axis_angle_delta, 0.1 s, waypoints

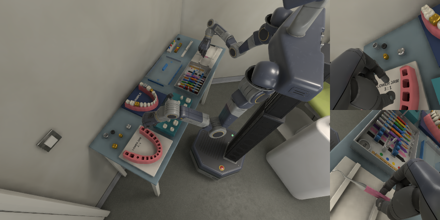R 441 -394 55, 0 0 -100, 1 100 0, 0, tips 15 36 124, 16 56 125, 7 44 65, -10 41 58, -22 40 53. L 475 415 174, 0 0 -100, -97 -26 0, 8, tips 15 -31 124, 15 -63 125, 6 -44 75, -10 -40 66, -21 -39 60. Base. Camera 201 781 1025, 25 -48 -84, -89 -46 0

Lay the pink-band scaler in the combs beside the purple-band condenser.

right position: -0.1 1.2 0.7; rotation: 0.00 0.01 -1.00 10.8; thumb: 0.0 0.6 -0.2; index: 0.1 -0.5 -0.2; middle: 0.0 0.1 -0.1; ring: 0.0 0.1 -0.1; little: 0.0 0.0 0.0
left position: 0.0 0.0 0.0; rotation: -0.22 -0.34 -0.91 0.7; gripper: 0.8; thumb: 0.0 0.1 0.1; index: -0.1 -0.1 0.0; middle: 0.0 0.0 0.0; little: 0.0 0.0 0.0
base: 0.0 -0.1 0.0
